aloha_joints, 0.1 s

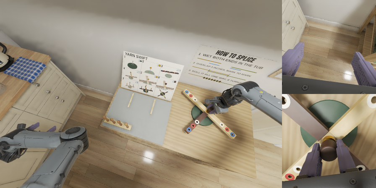R joints 72 57 -103 75 -60 -2 -167, 477 -458 119, 0 0 -100, 100 9 0, 31. L joints 39 0 94 91 55 -94 19, 338 598 127, 67 -1 -74, -16 -98 -13, 94. Torso joints 716. Camera 221 2 888, 43 1 -90, 3 -100 0
[0.678, -0.001, 1.637, 1.596, 0.965, -1.638, 0.334, 1.00, 1.259, 1.000, -1.804, 1.312, -1.046, -0.039, -2.914, 0.33, 0.716]

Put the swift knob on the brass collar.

[0.678, -0.001, 1.637, 1.596, 0.965, -1.639, 0.334, 1.00, 1.251, 0.993, -1.806, 1.301, -1.036, -0.038, -2.917, 0.00, 0.716]
